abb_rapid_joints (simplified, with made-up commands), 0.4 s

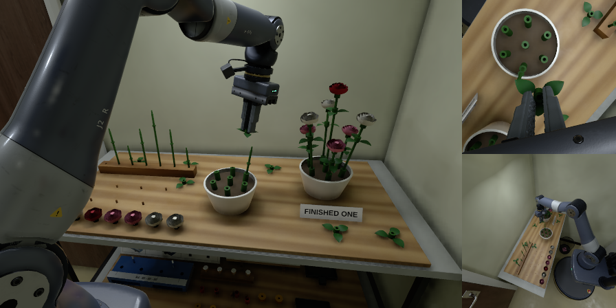R joints 36 47 54 6 88 8, 510 -294 220, -6 18 -98, 71 70 9, 13. Torso joints 523. Base. Camera -108 -255 477, 88 1 -48, -1 -100 -4
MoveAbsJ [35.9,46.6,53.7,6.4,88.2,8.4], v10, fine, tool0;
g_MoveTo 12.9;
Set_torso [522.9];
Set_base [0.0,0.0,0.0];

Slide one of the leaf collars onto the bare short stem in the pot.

MoveAbsJ [39.1,44.8,55.8,6.2,89.4,9.3], v100, fine, tool0;
g_MoveTo 8.8;
Set_base [-0.1,0.1,0.0];
